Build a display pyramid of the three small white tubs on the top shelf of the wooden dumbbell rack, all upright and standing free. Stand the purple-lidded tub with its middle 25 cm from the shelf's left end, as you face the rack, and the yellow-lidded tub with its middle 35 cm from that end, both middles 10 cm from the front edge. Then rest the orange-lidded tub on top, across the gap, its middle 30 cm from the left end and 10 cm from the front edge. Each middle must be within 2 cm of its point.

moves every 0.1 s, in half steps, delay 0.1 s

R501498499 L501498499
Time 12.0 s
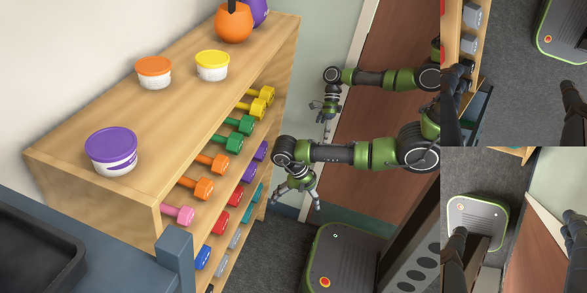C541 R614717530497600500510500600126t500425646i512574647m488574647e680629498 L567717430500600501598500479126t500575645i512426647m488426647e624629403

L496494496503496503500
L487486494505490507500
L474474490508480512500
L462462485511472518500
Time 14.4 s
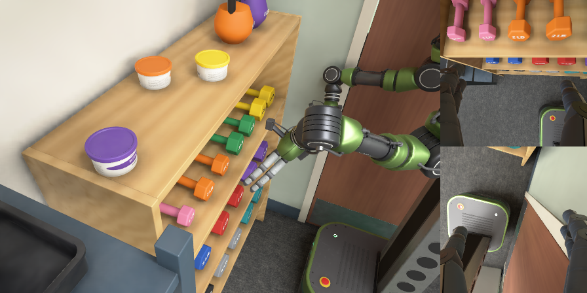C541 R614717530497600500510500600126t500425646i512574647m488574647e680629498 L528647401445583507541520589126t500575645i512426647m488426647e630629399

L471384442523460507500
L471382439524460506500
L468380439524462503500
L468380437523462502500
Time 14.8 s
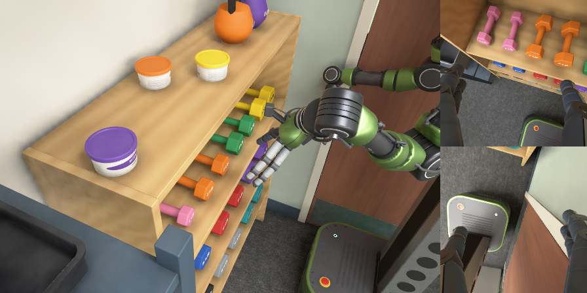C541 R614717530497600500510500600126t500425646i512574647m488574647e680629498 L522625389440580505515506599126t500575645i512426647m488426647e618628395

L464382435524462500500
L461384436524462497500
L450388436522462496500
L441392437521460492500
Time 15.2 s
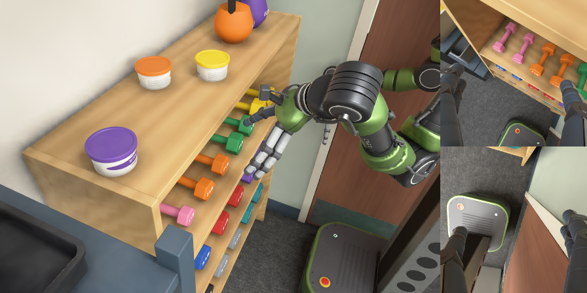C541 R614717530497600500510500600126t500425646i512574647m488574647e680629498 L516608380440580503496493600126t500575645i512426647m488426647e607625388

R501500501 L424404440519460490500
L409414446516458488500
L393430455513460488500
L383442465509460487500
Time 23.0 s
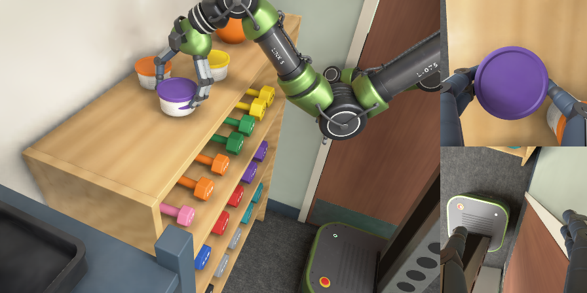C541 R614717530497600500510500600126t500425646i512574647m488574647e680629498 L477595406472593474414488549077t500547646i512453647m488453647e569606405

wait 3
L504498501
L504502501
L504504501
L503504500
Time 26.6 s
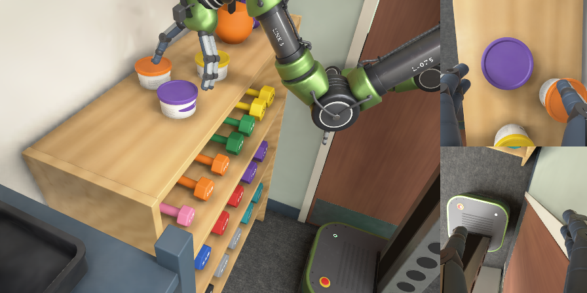C541 R614717530498600500510500600126t500425646i512574647m488574647e680629498 L481583415470593477419488558121t500570646i512432647m488432647e565601410

L551492596503542497500
L548498594503542497500
L546498590503542497500
L544500585501538499500
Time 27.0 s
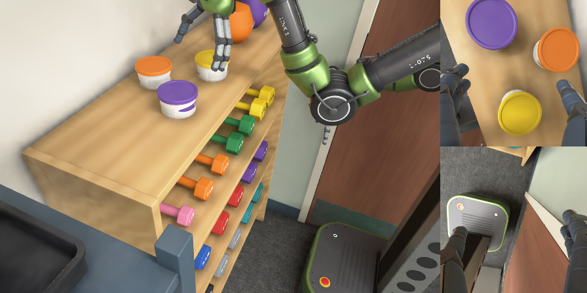C541 R614717530497600500510500600126t500425646i512574647m488574647e680629498 L489581432467593486435488575121t500570646i512432647m488432647e567602415

L537498573501530499500
L530498556501522499500
L519498533501514499500
L511498515
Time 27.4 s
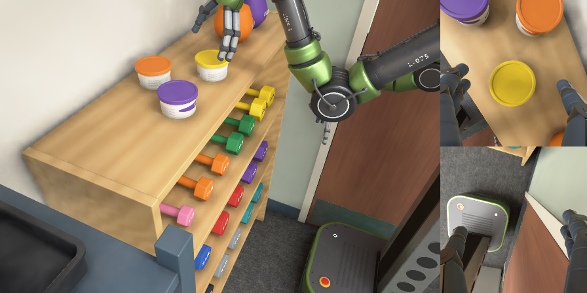C541 R614717530497600500510500600126t500425646i512574647m488574647e680629498 L494581443465593491448489585121t500570646i512432647m488432647e568603419

hold
hold
hold
hold
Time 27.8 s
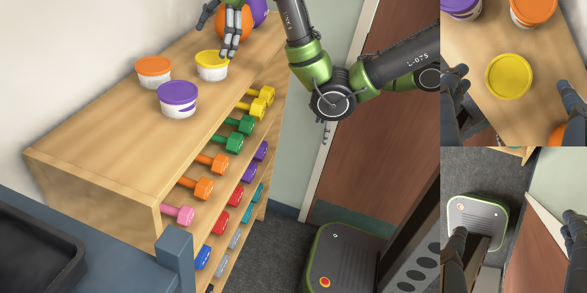C541 R614717530497600500510500600126t500425646i512574647m488574647e680629498 L495581445465594493451488586121t500570646i512432647m488432647e569603419

L503518500
L501538501500498500500
L501560501
L501568501
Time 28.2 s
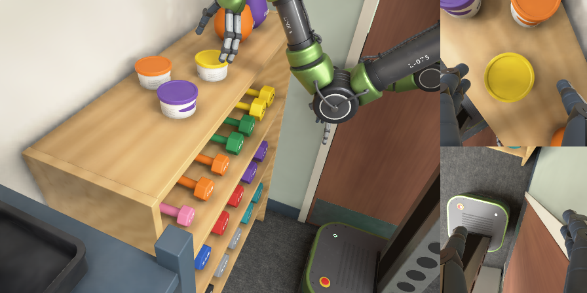C541 R614717530497600500510500600126t500425646i512574647m488574647e680629498 L495585445466594493451488586121t500570646i512432647m488432647e570604419

L500564500
L500552500
L500530500
L503514500
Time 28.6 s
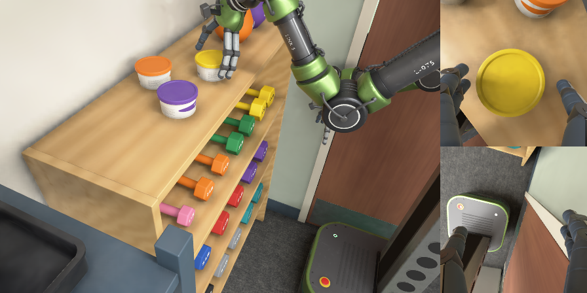C541 R614717530497600500510500600126t500425646i512574647m488574647e680629498 L495595446466594493450489586121t500570646i512432647m488432647e576610417

hold
hold
hold
L503502500t500492500i500507500m500507500
Lt500489500i500511500m500511500
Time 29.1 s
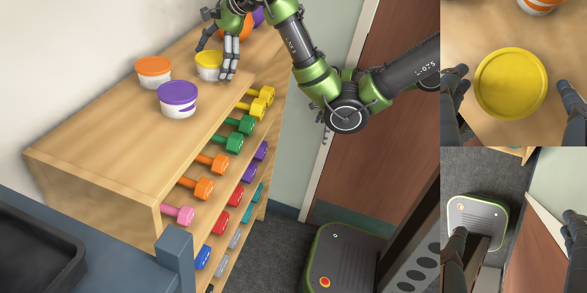C541 R614717530497600500510500600126t500425646i512574647m488574647e680629498 L495596446466594493450488586121t500570646i512432647m488432647e577611417

L504504498t500489499i500510499m500511499
Lt500490499i500510499m500510499
Lt500489500i500511500m500511500
Lt500488500i500512500m500512500
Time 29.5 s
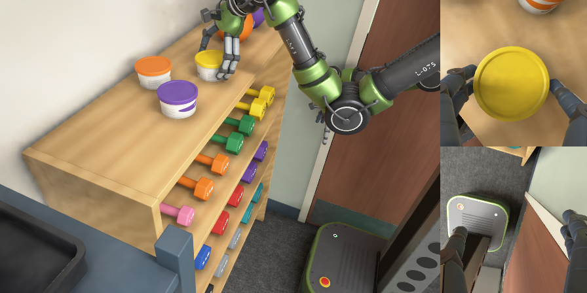C541 R614717530497600500510500600126t500425646i512574647m488574647e680629498 L495597446466594493450488586093t500556645i512446646m488446646e578611417

Lt500498500i500501500m500501500
Lt500496500i500503500m500503500
Lt500493500i500505500m500505500
L501494499t500490500i500508500m500508500
L501480496
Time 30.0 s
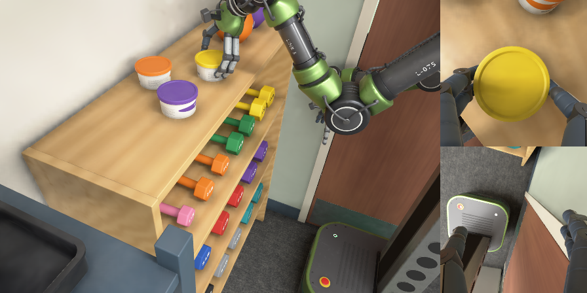C541 R614717530497600500510500600126t500425646i512574647m488574647e680629498 L495597446466594493450489586077t500547645i512453647m488452647e578611417

L497462489500498500500t500491500i500509500m500510500
L487456464500492500500
L475462440500488500500
L467482422500484500500
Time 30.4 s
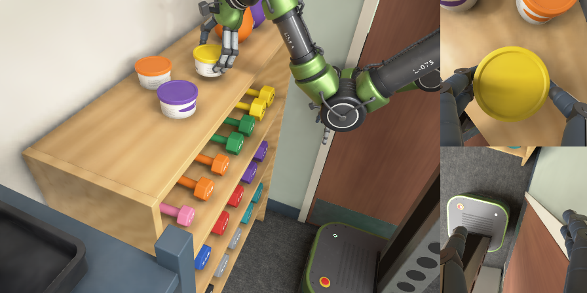C541 R614717530497600500510500600126t500425646i512574647m488574647e680629498 L493591441466594491447489584076t500546645i512453647m488453647e574608416

L467500420500484500500
L474516436500488500500
L485524460
L495520482
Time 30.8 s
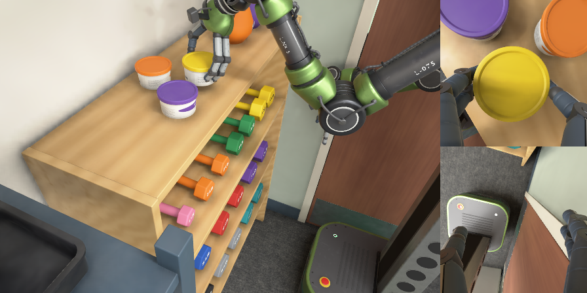C541 R614717530497600500510500600126t500425646i512574647m488574647e680629498 L488593430467594489441489580076t500546645i512453647m488453647e572608411

hold
hold
hold
hold
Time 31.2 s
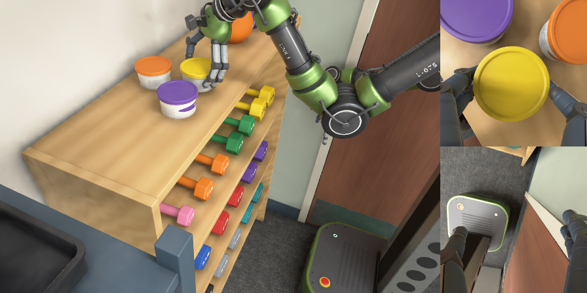C541 R614717530497600500510500600126t500425646i512574647m488574647e680629498 L487595429467594489441489580076t500546645i512453647m488453647e573608410

hold
L503502500
L503506500
L504510501
L504512501
L503512500
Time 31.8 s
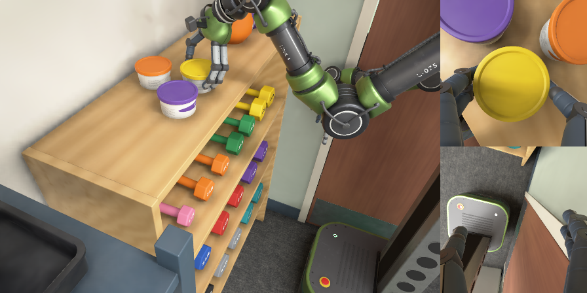C541 R614717530497600500510500600126t500425646i512574647m488574647e680629498 L487596429467594489441489580076t500546645i512453647m488453647e574609410

L504508498
hold
L503498500
hold
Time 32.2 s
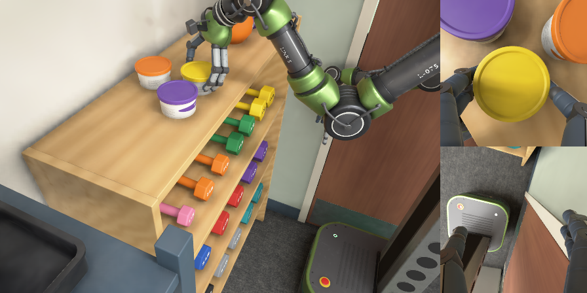C541 R614717530497600500510500600126t500425646i512574647m488574647e680629498 L488597429467594489441489580076t500546645i512454647m488453647e575610410

hold
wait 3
L501502499t500494500i500506500m500507500
Lt500498500i500502500m500502500
Lt500501500i500499500m500499500
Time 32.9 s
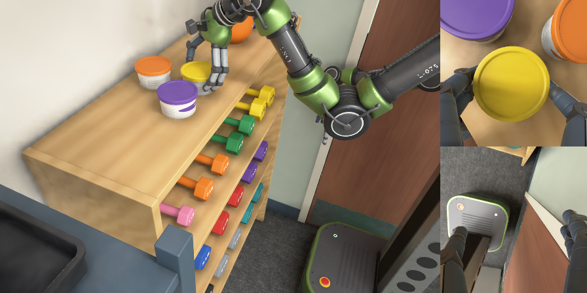C541 R614717530497600500510500600126t500425646i512574647m488574647e680629498 L488597429467594489441489580076t500546645i512453647m488453647e574610410

L503502500t500502500i500498500m500498500
Lt500503500i500496500m500497500
Lt500505500i500495500m500496500
Lt500514500i500488500m500488500
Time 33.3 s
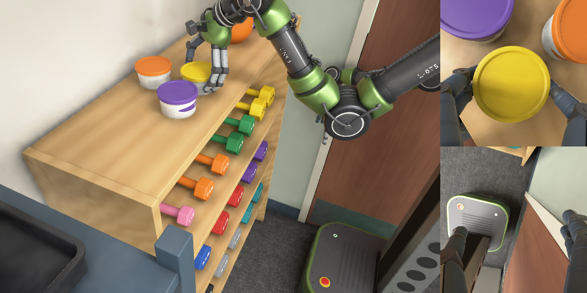C541 R614717530497600500510500600126t500425646i512574647m488574647e680629498 L487598429467594489441489580081t500549645i512451647m488451647e575610410

Lt500520500i500484500m500484500
Li500485500m500485500
hold
hold
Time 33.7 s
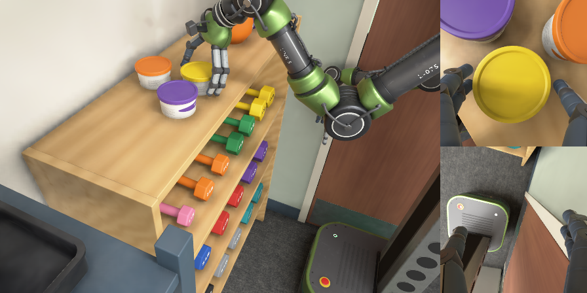C541 R614717530497600500510500600126t500425646i512574647m488574647e680629498 L488598429467594489441489580115t500568646i512435647m488435647e575610410

hold
L501496499
L503480497
L504458498
L504428498
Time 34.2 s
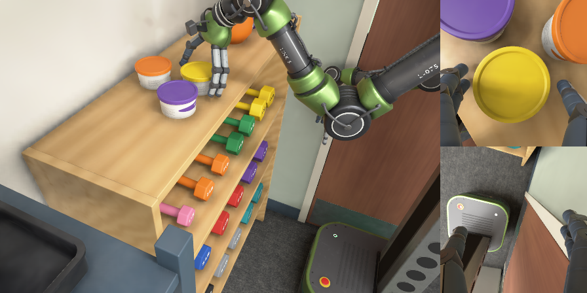C541 R614717530497600500510500600126t500425646i512574647m488574647e680629498 L487597429467594489441489580122t500570645i512431647m488431647e574610410

L500404500
L480392504500508503500
L458398508500516503500
L424434513500524503500
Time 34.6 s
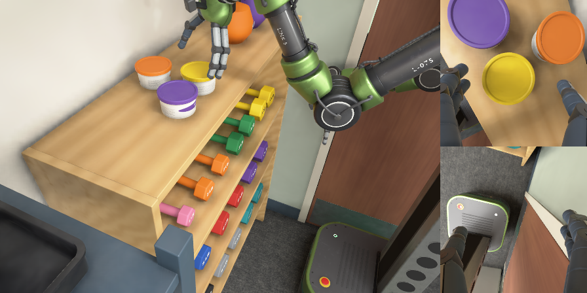C541 R614717530497600500510500600126t500425646i512574647m488574647e680629498 L486581429466593490443488581122t500570645i512431647m488431647e563599412

L399474517500526503500
L386508519500526503500
L391522520499524504500
L419530516500520506500
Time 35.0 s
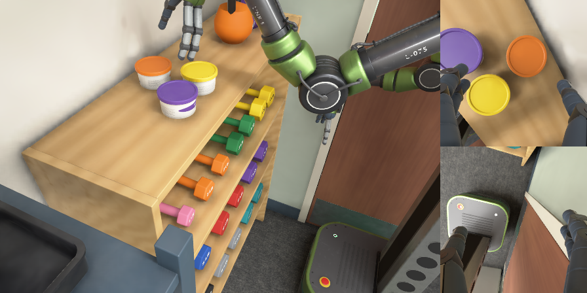C541 R614717530497600500510500600126t500425646i512574647m488574647e680629498 L471576432464593494454488588122t500570645i512431647m488431647e556590411

L451534510
L479528503500506503500
hold
hold
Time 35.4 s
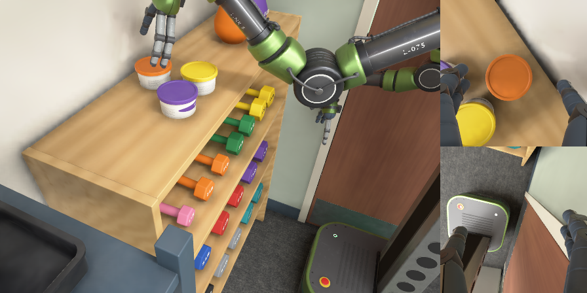C541 R614717530498600500510500600126t500425646i512574647m488574647e680629498 L460581434462593497462487592122t500570645i512431647m488431647e553587410

hold
hold
L503516503
L503534503
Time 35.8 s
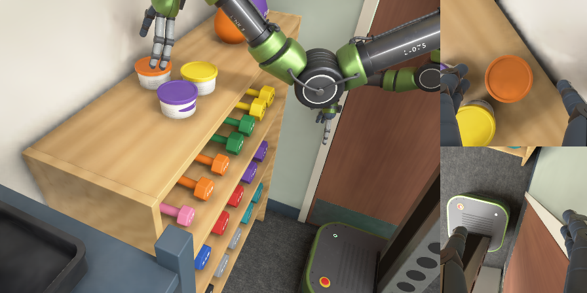C541 R614717530497600500510500600126t500425646i512574647m488574647e680629498 L459582434462593497462488592122t500570645i512431647m488431647e554587410

L504556504501502501500
L504564504
L504560504
L503548503
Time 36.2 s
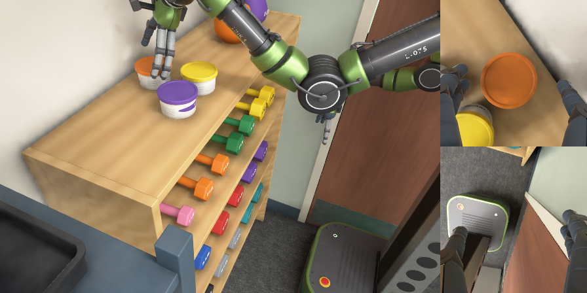C541 R614717530497600500510500600126t500425646i512574647m488574647e680629498 L460590434462592498463487592122t500570645i512431647m488431647e556592410

L503528503
hold
L504502501
hold
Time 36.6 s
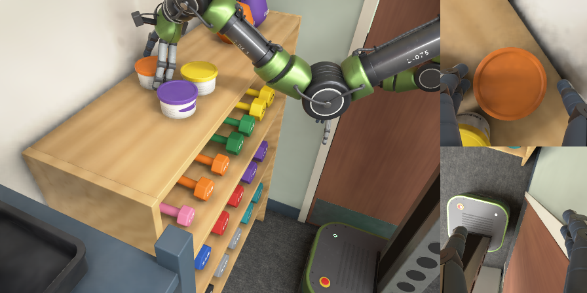C541 R614717530497600500510500600126t500425646i512574647m488574647e680629498 L460596435462592498463487592122t500570645i512431647m488431647e559595410

hold
L504500498t500491500i500508500m500508500
L504502498t500487500i500511500m500512500
Lt500488500i500511500m500511500
L504500498t500488500i500510500m500511500
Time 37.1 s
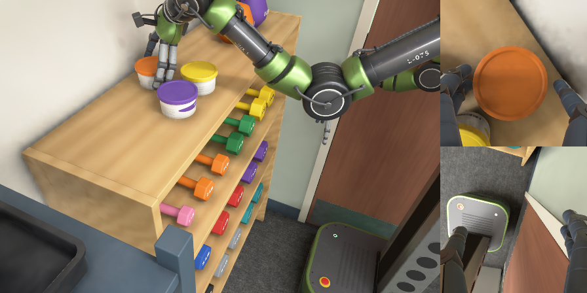C541 R614717530497600500510500600126t500425646i512574647m488574647e680629498 L460597435462592498463487592103t500560646i512440647m488441647e559595410

Lt500488500i500511500m500511500
Lt500488500i500511500m500511500
Lt500495500i500511500m500510500
Lt500501500i500504500m500499500
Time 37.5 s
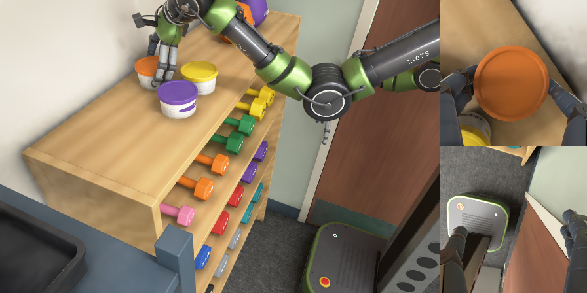C541 R614717530497600500510500600126t500425646i512574647m488574647e680629498 L460597435462592498463487592079t500548645i512452647m488452647e559595409

Lt500497500i500500499m500501500
L503494500t500491500i500501500m500503500
L503472500t500488500i500504500m500507500
L504442498t500491500i500507500
